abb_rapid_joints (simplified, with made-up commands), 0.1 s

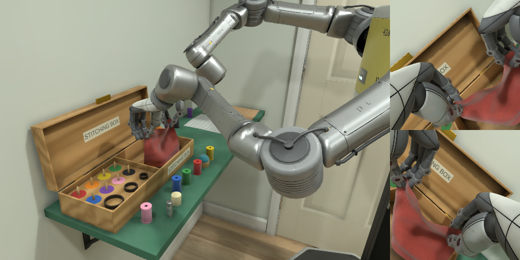R joints 96 32 -103 83 -127 57 -84, 718 -23 127, 13 -1 -99, 99 -7 13, 0, tips 18 48 132, 25 60 135, 6 59 134, -11 57 131. L joints 49 35 -44 95 39 -63 29, 758 113 140, 12 -6 -99, -88 46 -14, 0, tips 18 -48 132, 24 -63 135, 6 -59 135, -11 -58 131. Torso joints 741. Base. Camera 490 875 498, 14 -91 -39, -99 -17 3
T_ROB_R: MoveAbsJ [96.1,31.7,-103.2,83.0,-126.7,56.7,-84.3], v10, fine, tool0;
T_ROB_R: g_MoveTo 0.0;
T_ROB_R: Set_thumb [18.3,47.9,132.0];
T_ROB_R: Set_index [24.7,60.2,134.6];
T_ROB_R: Set_middle [6.0,59.3,134.1];
T_ROB_R: Set_ring [-11.3,56.8,131.2];
T_ROB_L: MoveAbsJ [48.7,35.0,-44.0,94.8,38.7,-62.8,28.9], v10, fine, tool0;
T_ROB_L: g_MoveTo 0.0;
T_ROB_L: Set_thumb [18.4,-48.4,132.1];
T_ROB_L: Set_index [24.1,-63.1,135.0];
T_ROB_L: Set_middle [5.8,-59.5,134.6];
T_ROB_L: Set_ring [-11.0,-57.5,131.2];
Set_torso [741.3];
Set_base [0.0,0.0,0.0];

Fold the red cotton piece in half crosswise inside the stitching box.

T_ROB_R: MoveAbsJ [98.0,32.9,-102.7,83.6,-125.5,57.3,-85.7], v150, fine, tool0;
T_ROB_R: Set_thumb [18.3,57.9,128.0];
T_ROB_R: Set_index [23.4,52.5,131.7];
T_ROB_R: Set_middle [6.0,57.7,133.3];
T_ROB_R: Set_ring [-11.4,57.2,131.2];
T_ROB_L: MoveAbsJ [50.7,35.3,-43.1,94.7,40.3,-64.1,28.6], v150, fine, tool0;
T_ROB_L: Set_thumb [18.4,-58.8,128.3];
T_ROB_L: Set_index [23.2,-56.0,131.7];
T_ROB_L: Set_middle [5.7,-55.8,132.9];
